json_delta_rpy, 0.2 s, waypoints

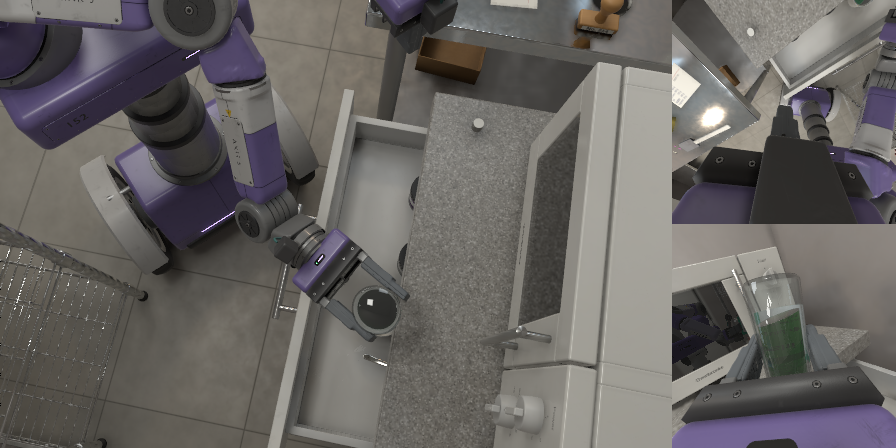R 631 92 231, 96 24 16, 27 -95 -18, 60. L 378 295 371, 0 0 -100, 0 -100 0, 0. Camera 675 -11 1040, -22 14 -97, 56 83 0

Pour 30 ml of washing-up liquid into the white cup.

{"right": {"position": {"x": -1.1, "y": 3.7, "z": 1.9}, "rotation": {"roll": -1.9, "pitch": -0.6, "yaw": 0.0}, "grip": 0.53}, "left": {"position": {"x": -0.2, "y": -0.1, "z": 0.1}, "rotation": {"roll": 0.0, "pitch": -0.1, "yaw": 0.0}}}
